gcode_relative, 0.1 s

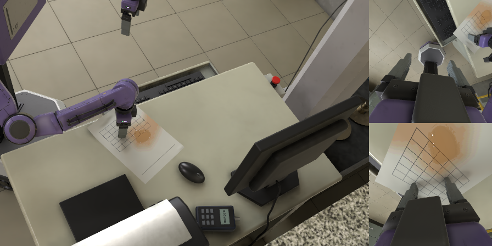R 539 -153 17, -1 0 -100, 40 -92 0, 70. L 469 104 277, 0 0 -100, 0 -100 0, 94. Camera 729 -917 1325, 2 55 -84, 95 25 18

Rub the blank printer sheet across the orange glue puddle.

G4 P0
